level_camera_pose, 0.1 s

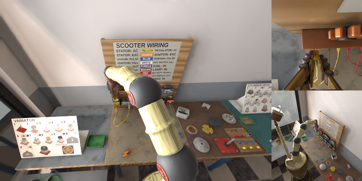R -166 630 656, -1 98 18, 100 0 6, 11. Base. Camera 863, 0 65 76, 100 0 0
R458657414499598518600500506011 B500500500

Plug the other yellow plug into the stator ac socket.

R458657418500598521600499506000
